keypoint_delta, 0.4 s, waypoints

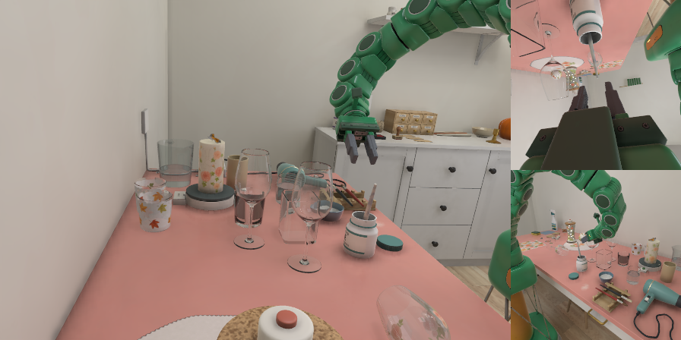R 268 192 820, 2 51 -86, 100 -1 2, 35. Camera 413, 2 28 96, 100 -7 0

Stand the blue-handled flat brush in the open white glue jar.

R500498500499502501499502500
